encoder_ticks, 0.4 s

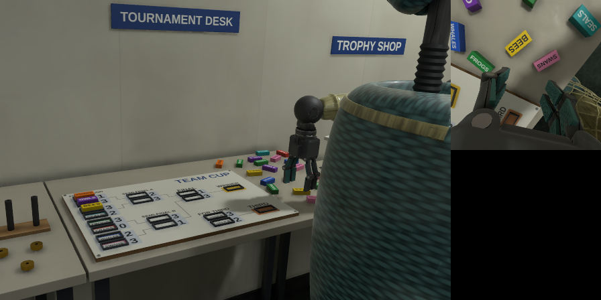R joints 115 72 63 134 93 82 -31, 525 -311 60, 1 1 -100, -100 -2 -1, 70. Torso joints 547. Base. Camera -266 729 545, 71 -64 -29, -66 -75 5
3361,2866,2764,3571,3108,2981,1695,70,547,0,0,2048

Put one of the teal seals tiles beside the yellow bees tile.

3392,3057,2756,3596,3076,3067,1714,70,548,0,0,2048
